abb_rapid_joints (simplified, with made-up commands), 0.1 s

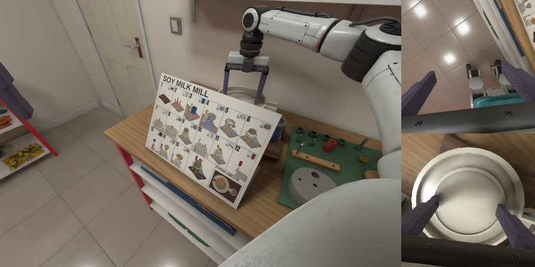R joints 108 53 -107 61 101 -93 49, 544 -458 164, 0 0 -100, -67 -74 0, 112. L joints 146 27 -116 85 -43 98 -129, 415 146 373, 0 0 -100, 0 -100 0, 128. Torso joints 399. Base. Head -30 43. Camera 141 -41 493, 63 -37 -68, -50 -87 0
T_ROB_R: MoveAbsJ [108.1,52.6,-107.0,60.9,100.9,-93.4,49.1], v10, fine, tool0;
T_ROB_R: g_MoveTo 111.6;
T_ROB_L: MoveAbsJ [145.6,26.7,-115.9,85.4,-42.7,98.4,-129.4], v10, fine, tool0;
T_ROB_L: g_MoveTo 128.0;
Set_torso [398.9];
Set_base [0.0,0.0,0.0];
Set_head [-30.1,43.1];

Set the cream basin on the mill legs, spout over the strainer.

T_ROB_R: MoveAbsJ [107.6,52.7,-106.8,60.9,101.2,-93.0,48.8], v20, fine, tool0;
T_ROB_R: g_MoveTo 123.3;
T_ROB_L: MoveAbsJ [145.6,26.6,-115.9,85.3,-42.7,98.4,-129.4], v10, fine, tool0;
